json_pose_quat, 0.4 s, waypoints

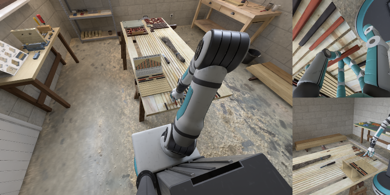R 408 -208 792, 8 -3 -100, 7 100 -2, 11, tips 0 -14 146, 89 -29 145, 8 10 145, -8 11 145, -97 -31 142. Base. Head -15 56. Camera 10 167 1538, 54 -14 -83, -26 -97 0
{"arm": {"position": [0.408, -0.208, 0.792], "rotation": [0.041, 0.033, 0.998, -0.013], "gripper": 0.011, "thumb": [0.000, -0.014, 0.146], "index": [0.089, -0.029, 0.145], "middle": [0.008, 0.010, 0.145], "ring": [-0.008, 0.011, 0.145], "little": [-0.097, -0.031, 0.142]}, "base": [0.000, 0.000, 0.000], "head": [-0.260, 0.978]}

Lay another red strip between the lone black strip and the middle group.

{"arm": {"position": [0.400, -0.214, 0.781], "rotation": [0.042, 0.006, 0.999, -0.015], "gripper": 0.000, "thumb": [0.000, -0.005, 0.141], "middle": [0.008, 0.003, 0.142], "ring": [-0.008, 0.005, 0.142], "little": [-0.099, -0.032, 0.140]}, "head": [-0.257, 0.978]}
